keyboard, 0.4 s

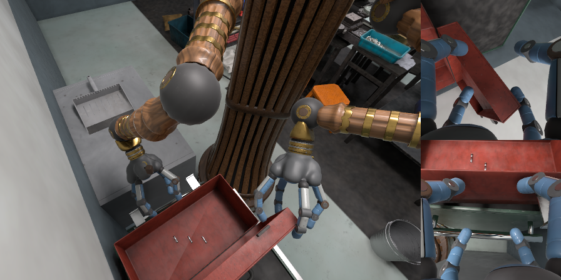R -114 787 264, 46 64 -62, -84 53 -8, 115, tips 0 -67 179, 67 0 179, 0 67 179, -67 0 178. L 246 600 162, -11 64 -76, 99 4 -12, 104, tips 0 62 179, 61 0 179, 0 -61 179, -65 3 179. Camera 1821, 6 83 56, 100 -7 0

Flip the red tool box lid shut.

R> a1 w1 z2 L> a46 r11 w63 k2 e6 l9 x32 thumb 0 -14 -2 index -20 0 -4 middle 0 21 -4 ring 21 -1 -4
